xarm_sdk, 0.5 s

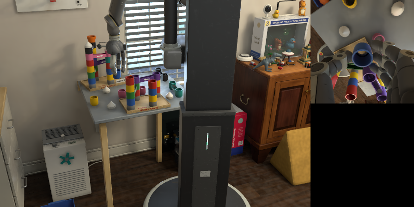R 394 433 923, 0 1 -100, 98 -19 0, 43, tips 0 -34 176, 30 28 178, 0 32 178, -30 30 178. Base. Camera -1356 247 1526, 91 -2 -42, -2 -100 -1
arm.set_servo_cartesian([394.1, 432.6, 922.8, -180.0, -0.3, 79.0])
arm.set_gripper_position(240)
arm.move_thumb(0.0, -33.9, 175.9)
arm.move_index(30.3, 27.6, 178.0)
arm.move_middle(0.0, 32.3, 178.1)
arm.move_ring(-30.3, 29.7, 178.0)
base.move(0.0, 0.0, 0.0)

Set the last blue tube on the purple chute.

arm.set_servo_cartesian([402.2, 339.6, 958.9, -180.2, -0.2, 74.2])
arm.set_gripper_position(218)
arm.move_thumb(0.0, -32.7, 175.5)
arm.move_index(30.3, 28.7, 178.2)
arm.move_middle(0.0, 30.1, 178.1)
arm.move_ring(-30.3, 30.0, 178.1)
